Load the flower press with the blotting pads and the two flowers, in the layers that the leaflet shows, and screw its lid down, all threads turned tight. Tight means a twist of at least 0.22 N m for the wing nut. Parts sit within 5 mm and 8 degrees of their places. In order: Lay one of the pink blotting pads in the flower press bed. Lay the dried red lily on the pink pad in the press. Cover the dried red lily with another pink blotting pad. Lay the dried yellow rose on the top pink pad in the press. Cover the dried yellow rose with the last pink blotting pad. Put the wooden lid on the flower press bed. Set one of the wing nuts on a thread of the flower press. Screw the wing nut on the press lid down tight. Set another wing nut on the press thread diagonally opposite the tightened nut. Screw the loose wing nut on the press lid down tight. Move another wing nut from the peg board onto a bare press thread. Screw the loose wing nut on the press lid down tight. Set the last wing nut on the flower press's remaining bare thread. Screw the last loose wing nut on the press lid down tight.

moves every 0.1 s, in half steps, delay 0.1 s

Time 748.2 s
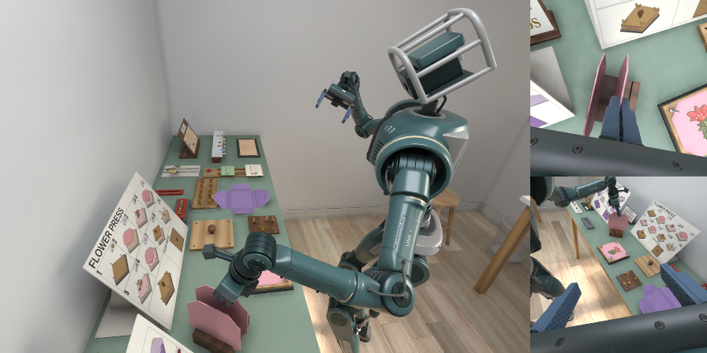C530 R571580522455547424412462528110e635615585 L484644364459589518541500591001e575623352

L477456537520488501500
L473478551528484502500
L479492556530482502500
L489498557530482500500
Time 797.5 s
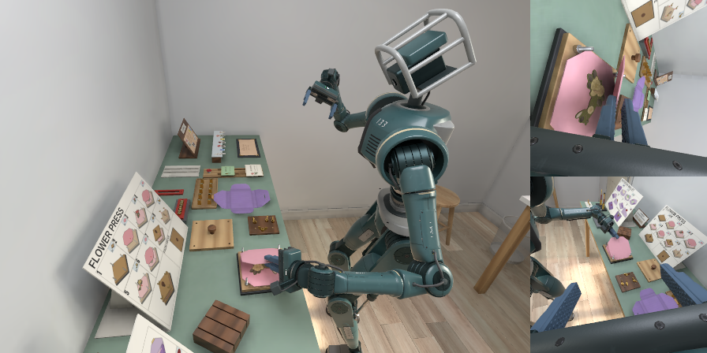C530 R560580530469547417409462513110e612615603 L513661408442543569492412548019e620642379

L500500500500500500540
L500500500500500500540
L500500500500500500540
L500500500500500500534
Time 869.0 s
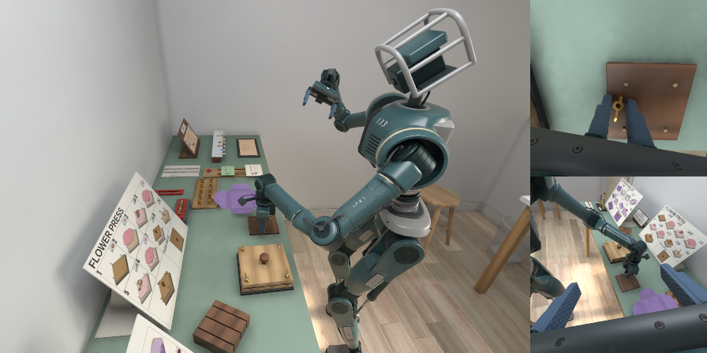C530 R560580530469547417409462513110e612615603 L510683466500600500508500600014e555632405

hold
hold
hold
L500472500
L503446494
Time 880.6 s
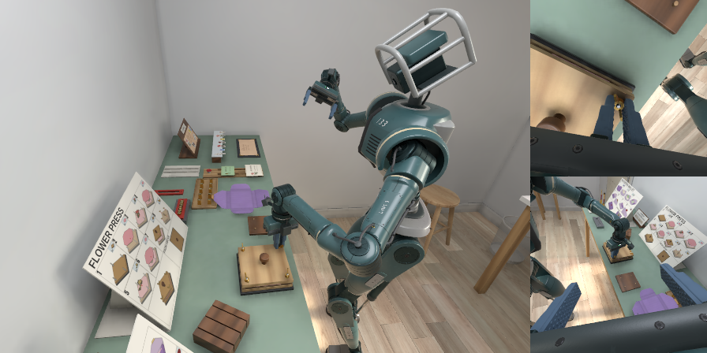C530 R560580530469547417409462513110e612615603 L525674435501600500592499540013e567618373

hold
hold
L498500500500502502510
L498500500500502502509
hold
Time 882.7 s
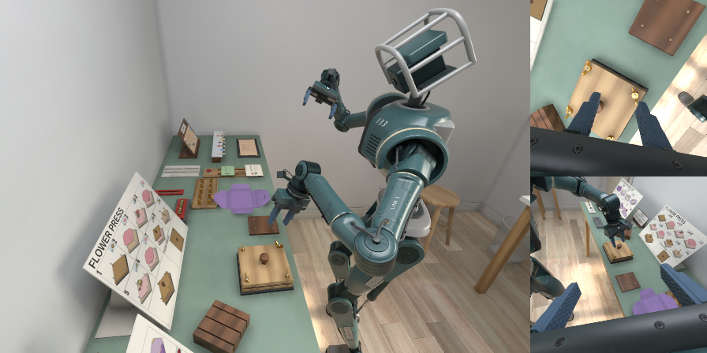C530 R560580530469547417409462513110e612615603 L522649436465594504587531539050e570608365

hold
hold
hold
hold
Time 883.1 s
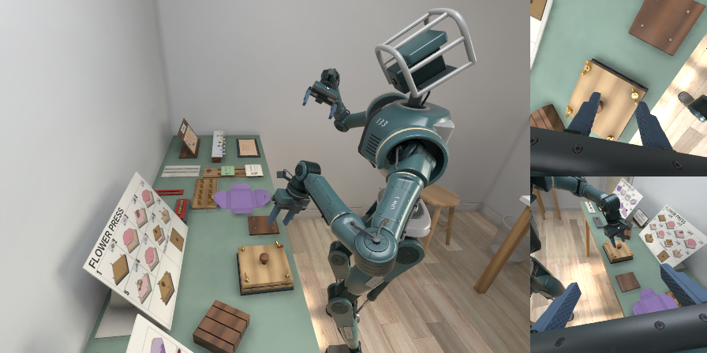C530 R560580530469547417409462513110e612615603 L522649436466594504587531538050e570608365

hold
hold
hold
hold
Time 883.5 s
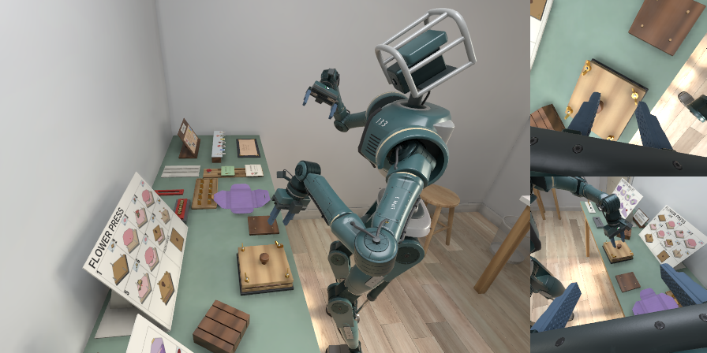C530 R560580530469547417409462513110e612615603 L522649436466594504587531538050e570608365

done
